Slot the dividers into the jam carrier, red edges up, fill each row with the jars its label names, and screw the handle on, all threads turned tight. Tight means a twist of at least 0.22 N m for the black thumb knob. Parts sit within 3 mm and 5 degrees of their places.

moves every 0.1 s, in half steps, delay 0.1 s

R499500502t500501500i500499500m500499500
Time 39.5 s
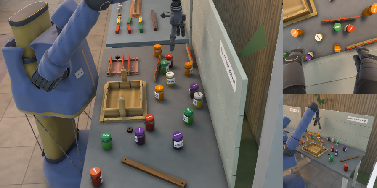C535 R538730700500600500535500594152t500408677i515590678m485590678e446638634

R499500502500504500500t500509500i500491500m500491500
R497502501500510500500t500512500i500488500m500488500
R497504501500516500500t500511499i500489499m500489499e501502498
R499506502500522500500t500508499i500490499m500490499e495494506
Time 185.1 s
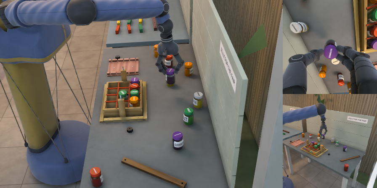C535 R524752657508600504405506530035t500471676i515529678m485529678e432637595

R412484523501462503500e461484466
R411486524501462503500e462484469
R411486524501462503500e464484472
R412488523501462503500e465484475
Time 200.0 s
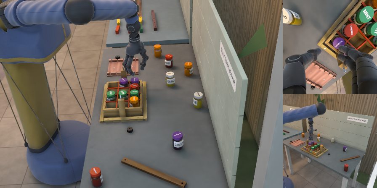C535 R482762682499600499420499440052t500462677i515536678m485536678e431635594

R571504580
R570504582
R570504582e555508581
R571504580e551506584
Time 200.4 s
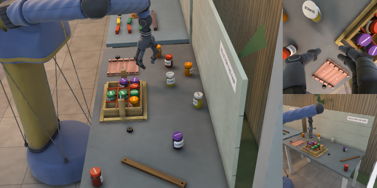C535 R497763700499600499420498440052t500462677i515536678m485536678e445638612

R569504579e547508584
R569504579
R571504580
R571504580
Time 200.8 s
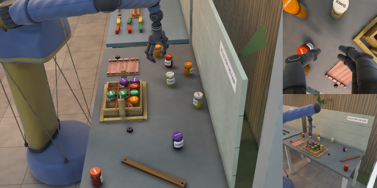C535 R513765718499600499420498440052t500462677i515536678m485536678e455640632

R568504576
R556504564
R542504551
R527502532
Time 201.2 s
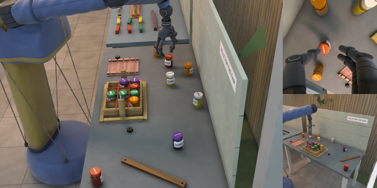C535 R526766733499600499420498440052t500462677i515536678m485536678e462643652

R512500517
R505498504
hold
hold
hold
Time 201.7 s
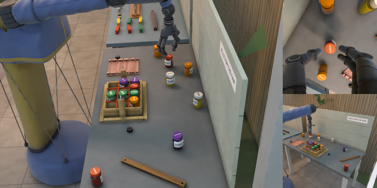C535 R529766736500600499420499440052t500462677i515536678m485536678e464644658

R499512502
R499524502
R499532502
R499532502501500498500t500504500i500496500m500496500
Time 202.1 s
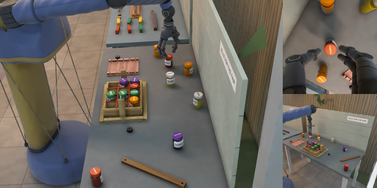C535 R529769736500600499420499440052t500462677i515536678m485536678e464646658

R499526502t500505500m500495500
R499516502t500505500i500495500m500495500
R499506502t500501500i500500501m500499500
Rt500504499i500497499m500497499
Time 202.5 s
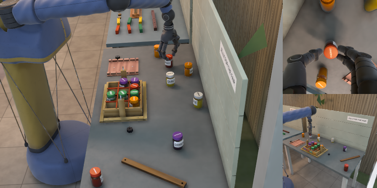C535 R530774736500600500420500440043t500467677i515532678m485532678e465650658

Rt500508498i500494499m500494499
Rt500512497i500490498m500491498
Rt500512497i500491498m500490498
hold
Rt500512497i500490498m500490498
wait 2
Rt500513496
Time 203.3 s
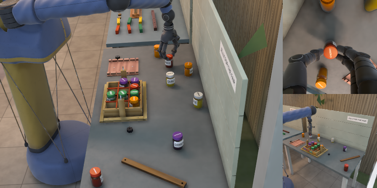C535 R530774736500600500420500440035t500471676i515529678m485529678e465650658

hold
R497496501
R496482500
R494462495500502500500e494468495
R479442479e485454471
R461430460500502500500
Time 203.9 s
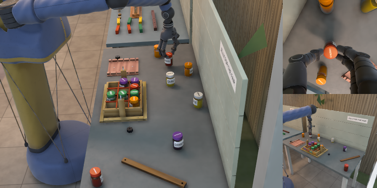C535 R529769735500600500420500440035t500471676i515529678m485529678e464646657

R448436442500504500500
R439448432
R433460426499504502500
R430468427
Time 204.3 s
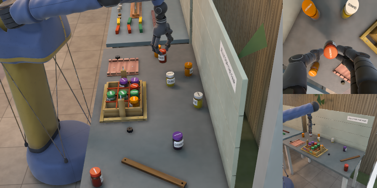C535 R517756722501600500418501442035t500471676i515529678m485529678e458637640

R429474425499504502500e453472416
R428478422e446450426
R428482422499504502500e443450429
R428482424501504503500e442468426
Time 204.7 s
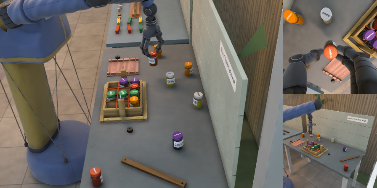C535 R503751704501600500417501444035t500471676i515529678m485529678e447629621

R428484424501504503500
R430486423
R430488423499502502500
R428488424499504502500e432492428
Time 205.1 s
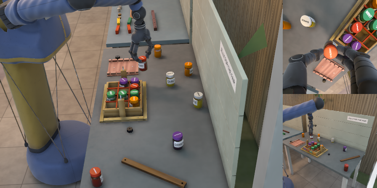C535 R488748687501600500415501447035t500471676i515529678m485529678e434624603

R428490424499504502500e429490431
R429490425499504502500
R429494425
R433498426499504502500
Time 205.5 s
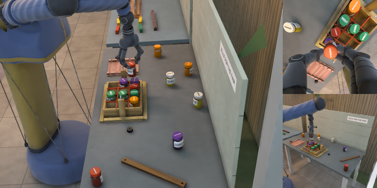C535 R472746669501600500414501449035t500471676i515529678m485529678e417623586

R444504440e435508450
R458512458e455506468
R476514480
R492510494
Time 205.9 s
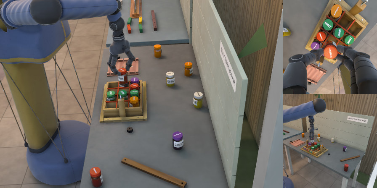C535 R462748656501600500413501450035t500471676i515529678m485529678e403625574

R497504501
hold
hold
hold
hold
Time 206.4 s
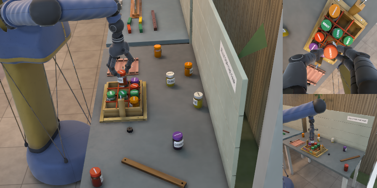C535 R461749656500600500413500450035t500471676i515529678m485529678e402625573

R499498502500502500500
hold
hold
hold
R500518504
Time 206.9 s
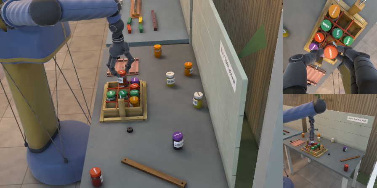C535 R461749656500600500413500451035t500471676i515529678m485529678e402626573

R500540504
R499550502
R499550502
R496550503e516528503
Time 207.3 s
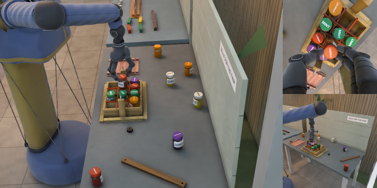C535 R461758656500600500413500451035t500471676i515529678m485529678e405630573

R499546502498500499500
R499544502
R497544501
R497532501
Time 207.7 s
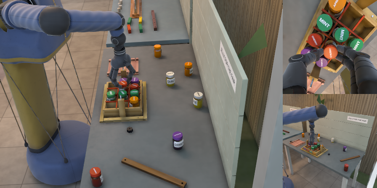C535 R461769656500600499413500451035t500471676i515529678m485529678e409636574

R498518504t500509498i500493498m500492498
Rt500503499i500497499m500497499
Rt500499500i500501500m500501500
Rt500498500i500502500m500502500
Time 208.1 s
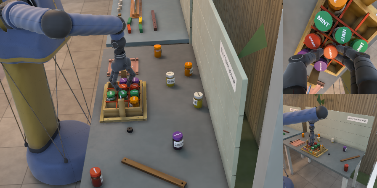C535 R461772656500600499413500451037t500469676i515530678m485529678e410640574

R499500502t500498500i500503500m500503500
Ri500502500m500502500
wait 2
R499480502t500499500
R501460503500502500500t500495500i500504500m500504500
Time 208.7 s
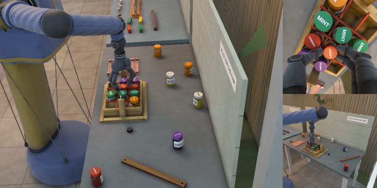C535 R461772656500600499413500451042t500467676i515532678m485532678e410640574

R511448510500510500500e497468507
R527448517500520500500t500496500m500504500e509464518
R554464532500528500500i500502500
R577486543503532499500
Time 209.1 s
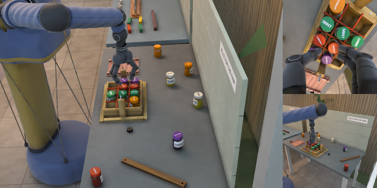C535 R466762658501600500408500461051t500463676i515536678m485536678e410634575

R590500549503534499500
R595504551501536498500
R594506553502536496500e566512557
R596504554502536496500
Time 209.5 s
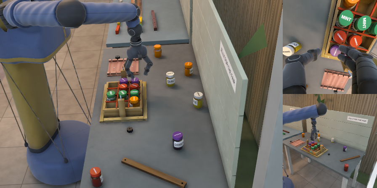C535 R486762669501600501401501486052t500462676i515537678m485537678e423635586

R595504551502536496500
R595506551502536496500
R595506551502536496500
R597506552500536496500e556520568
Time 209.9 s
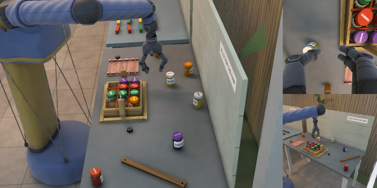C535 R507763681502600502401502514052t500462676i515537678m485537678e437639600

R597506552500536496500e554520572
R594506553501536494500e552522573
R594504553501536494500
R595506551500536496500
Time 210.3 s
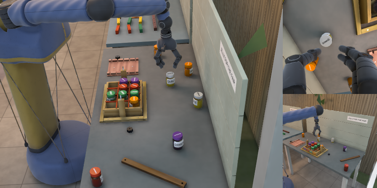C535 R528764693505600502409504541052t500462676i515537678m485537678e449643617

R597506552500536496500
R593506551498536495500
R579504544498530495500
R562502533498522495500
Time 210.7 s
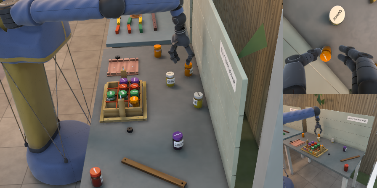C535 R548766704506600500423505564052t500462676i515537678m485537678e459650637

R539502521500514496500
R519502511499508497500
R506500505499504497500
hold
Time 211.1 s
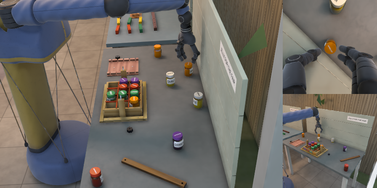C535 R556766708508600499430506571052t500462676i515537678m485537678e463653648

hold
hold
hold
R500498500
hold
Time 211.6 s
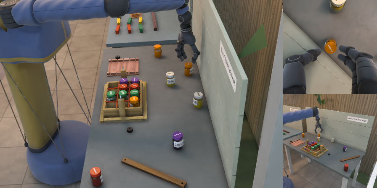C535 R556766708509600499430507571052t500462676i515537678m485537678e463653648

R498500499
hold
hold
hold
R499510502
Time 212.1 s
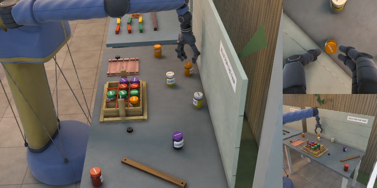C535 R556766708509600499430507571052t500462676i515537678m485537678e463653648

R497522501
R497532501
R497532501t500504500i500496500m500496500
R497526501i500495500m500495500
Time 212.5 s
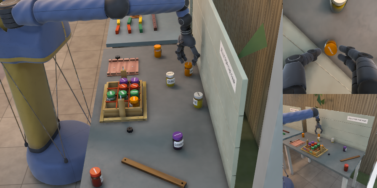C535 R556770708508600499430507571052t500462676i515537678m485537678e463656648

R499514502t500504500i500495500m500495500
R499506502t500501500i500499500m500499500
Rt500504499i500497499m500497499
Rt500503500i500497500m500497500
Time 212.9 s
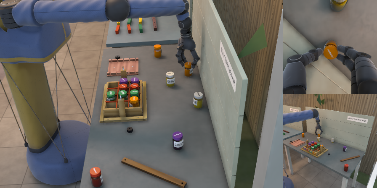C535 R556775708509600499430507571043t500466676i515532678m485532678e463658648

Rt500504500i500496500m500495500
Rt500498501i500496501m500501501
Rt500502500i500499500m500499500
Rt500507498i500496499m500495498
Rt500511497i500495498m500493498
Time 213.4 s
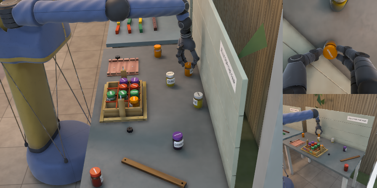C535 R556774708509600499430507571039t500468677i515529678m485530678e463658648

Rt500508498m500495499
Rt500508498m500494499
Ri500494498
Rt500509498i500493498m500492498
hold
R497496501
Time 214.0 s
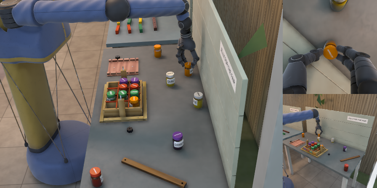C535 R556775708509600499430507571036t500470676i515529678m485529678e463658648

R497480501e500484504
R496458498500498500500
R485432491500496500500t500511497i500492498m500491498
R471416477500496500500t500512497i500491498m500490498e481440465
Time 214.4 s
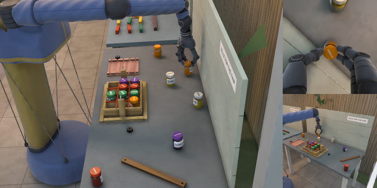C535 R556770708509600499429507571036t500470676i515529678m485529678e463655647

R455416463500494500500t500513496i500490497e469416452
R439428451499494502500e459420437
R427444444499494502500m500489497e453444421
R423460439501494503500e448464409
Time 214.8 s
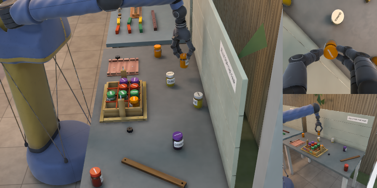C535 R547754699509600499427507568036t500471676i515529678m485529678e456639635

R420472436501494503500e446476408
R419480433501494503500e444482412
R417486432499494502500e441486415
R414492433499496502500e439488418
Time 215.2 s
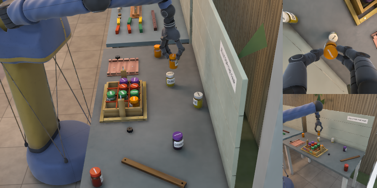C535 R530747685509600500424507564036t500471676i515529678m485529678e444632615

R414496433501496503500e436494419
R416498434501494503500e435496423
R416498434499494502500e431496426
R416496434499494502500e428498428
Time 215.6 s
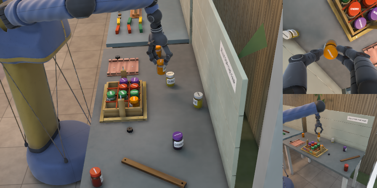C535 R512746669509600501421507561036t500471676i515529678m485529678e430630596

R417498432499494502500e424500431
R419498433499494502500e422502435
R418498435501494503500e418504435
R416500434501494503500e416506438
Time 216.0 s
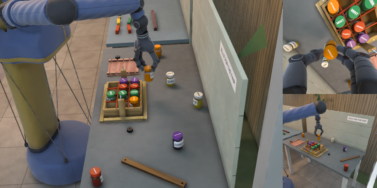C535 R495745653509600501419507558036t500471676i515529678m485529678e413630579

R416500434499496502500e413508441
R418500435499496502500e411512445
R418504435499494502500e408514448
R420506436499494502500e408516452
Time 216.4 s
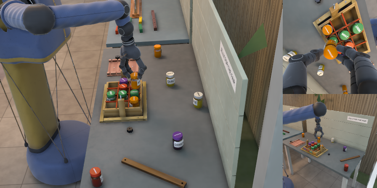C535 R477746638509600501416506554036t500471676i515529678m485529678e394631565

R432508448499496502500e419520460
R450512461499496502500e442518473
R473512478
R489508495
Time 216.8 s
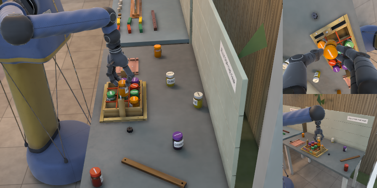C535 R462748625508600502414506551036t500471676i515529678m485529678e376635556

R497504501
hold
hold
R496498503
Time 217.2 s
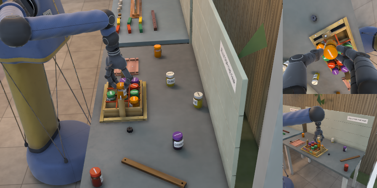C535 R461749624508600502414506551036t500471676i515529678m485529678e375636555

hold
hold
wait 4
R500498504
hold
